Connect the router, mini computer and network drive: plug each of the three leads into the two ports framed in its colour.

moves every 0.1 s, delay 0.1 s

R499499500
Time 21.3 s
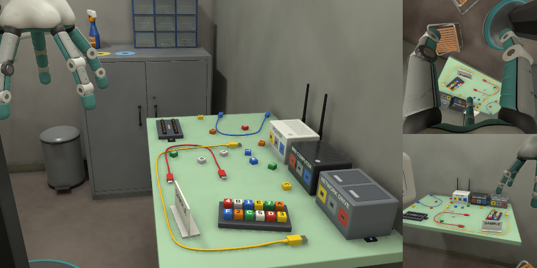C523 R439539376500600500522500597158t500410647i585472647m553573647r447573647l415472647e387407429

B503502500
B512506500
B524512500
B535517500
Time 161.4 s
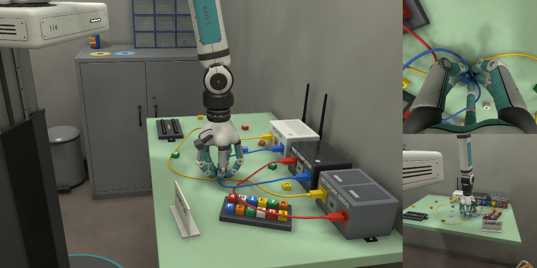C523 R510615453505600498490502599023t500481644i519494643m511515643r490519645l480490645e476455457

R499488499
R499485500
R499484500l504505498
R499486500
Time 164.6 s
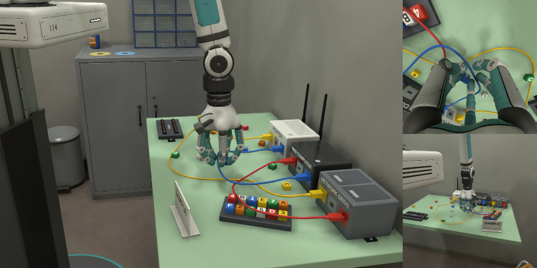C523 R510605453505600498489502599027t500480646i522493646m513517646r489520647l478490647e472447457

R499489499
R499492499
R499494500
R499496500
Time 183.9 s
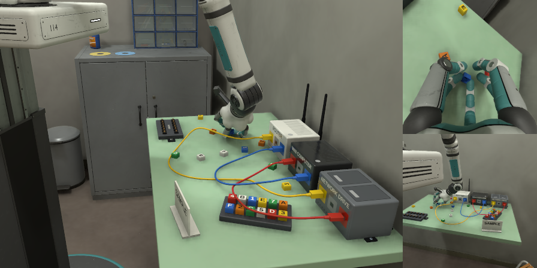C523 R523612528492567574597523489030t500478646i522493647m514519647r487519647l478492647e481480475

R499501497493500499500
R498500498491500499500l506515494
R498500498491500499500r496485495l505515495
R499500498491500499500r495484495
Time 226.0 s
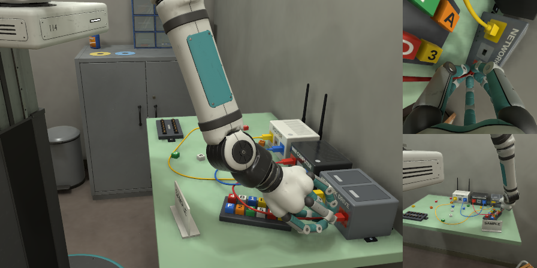C523 R559608396578562513559436451013t500486647i515495647m509512647r491512647l486495647e467481415

Rt500505500i495502500m496495500r504495500l505502500
Rt500506500i494502500m496495500r504495500l506502500
Rt500506499i493502500m495493501r502497499l507502500
Rt500508499i491503501m494492500r501498498l509503501
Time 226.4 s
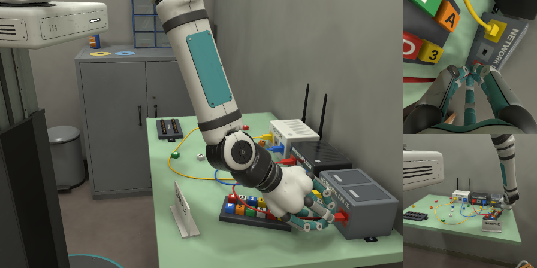C523 R559608396578562513559436451006t500489648i511496648m507509649r493509649l489496649e467480415

Rt500503498i490503499m494491498l510503499
Ri489504497m497495498l511504497
Rt500512494i485505492m492488493r508491494l515505492
Ri485506492m492488493r508490494l516506492
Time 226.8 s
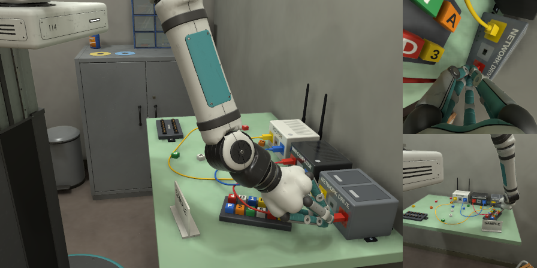C523 R558607396578562513559436451005t500488649i509496652m505507651r492509648l490496652e467480415

Rt500513494
Rr508492494
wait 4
R500499501
R499499500
R499499500
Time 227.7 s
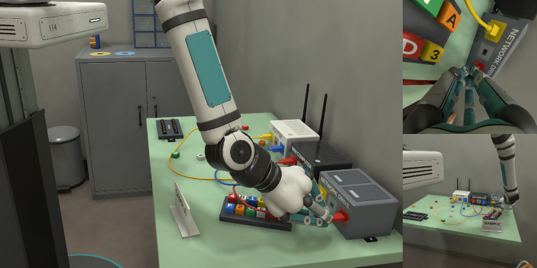C523 R558607396578562513559436451003t500489649i509496651m504507651r493507648l490496652e467480415

R498499500
hold
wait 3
R498500501
hold
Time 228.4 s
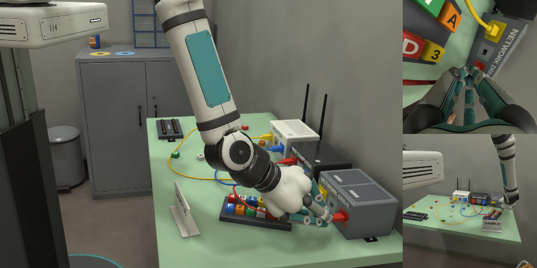C523 R558607396578562513559436451003t500490649i509496651m504507651r493507648l490496652e467480415

hold
Rm492488493
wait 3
R497499500
R496499500
hold
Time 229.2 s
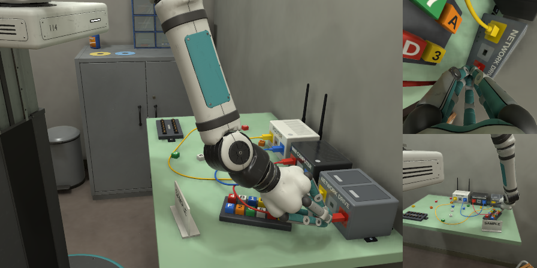C523 R558608396578561513559436451003t500490649i509497651m504507651r493507648l490496652e467480415

hold
R498499500t500510495i488504494m494490495r506494495l513505493
R501499500t500500497i498501496m502501499r501501497l502501496
R501499500t500490499i510497496m507509497r495509499l490497497
R501499501t500487498i514496495m509511496r493512499l488497495
R501499501t500485499m512516498l483495497
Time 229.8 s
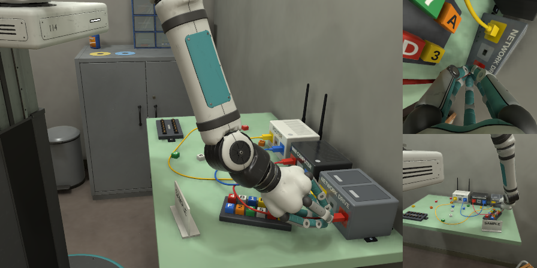C523 R558608396578562513559436451008t500487648i511496650m506509650r492509646l488495650e467480415

R501498500t500493499m507509499l490497498
R501499501m503504499l496499499
R501499502t500498500l501500500
R501499502
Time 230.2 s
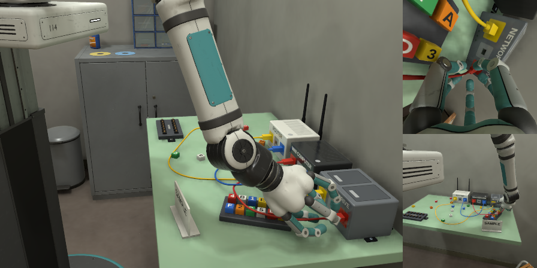C523 R559607396577562513559436451033t500476647i523493646m515521647r486519646l475492646e467480416

R502498502
R502498502
hold
R500498501t500501500
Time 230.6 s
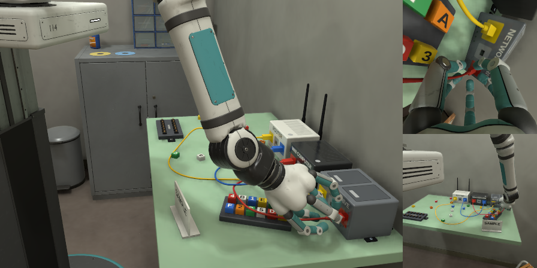C523 R560607396577562513559436451034t500474647i523492646m515520646r486520646l477492647e468480416

hold
hold
hold
R499497500
R498493500
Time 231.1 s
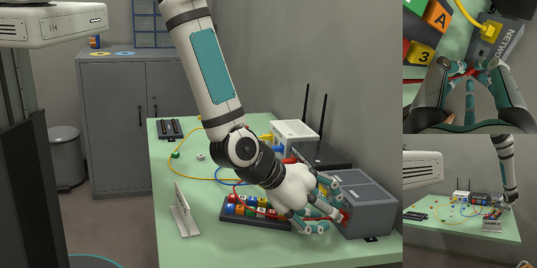C523 R560607397578562513559436451033t500475647i523492646m515520646r486520646l477492647e468480416

R495487500
R492481501
R489473501
R485467501t500498500i502499500m501501500r499502500l498500500
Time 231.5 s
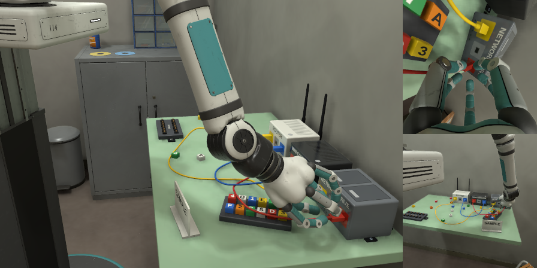C523 R559602397578562513559436451033t500475647i523492646m515520646r486520646l477492647e467475416

R481463502t500495500i505498500m503504500r497505500l495499500
R479461503t500495500
R479462503
R480466504l498499500
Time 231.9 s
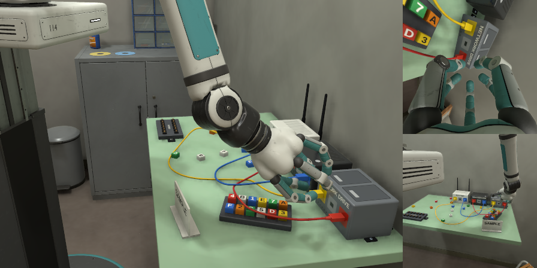C523 R551587397578562513559436451041t500471647i527491646m517523646r484523646l473491647e462458417

R485475503i501500500
R490484502
R495492500
R498497500
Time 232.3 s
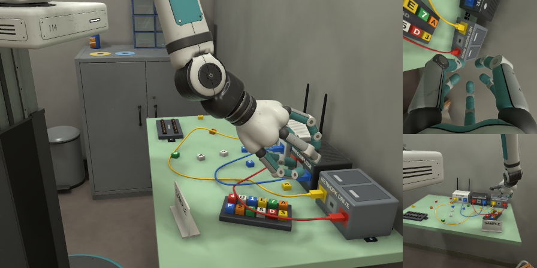C523 R545575399578562513559436451044t500470647i528491646m517524646r483525646l472491647e457447418

hold
hold
hold
hold
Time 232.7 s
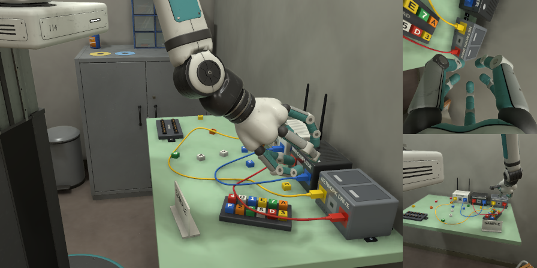C523 R544575399578562513559436451044t500470647i528491646m517524646r483525646l471491647e457446418

hold
hold
hold
hold
